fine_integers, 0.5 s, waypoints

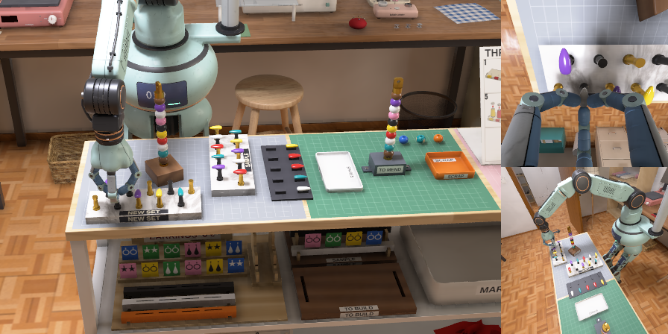R 617 -90 58, -1 0 -100, 50 87 -1, 11, tips 0 -15 133, 11 6 133, -11 6 132. Base. Camera 1926 93 965, -84 8 -54, 8 100 1
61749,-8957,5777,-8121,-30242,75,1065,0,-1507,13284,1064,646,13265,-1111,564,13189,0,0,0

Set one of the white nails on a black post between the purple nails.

61749,-8957,5377,-8123,-30245,74,0,0,-1153,13004,867,347,13056,-1004,543,13114,-17,-10,0
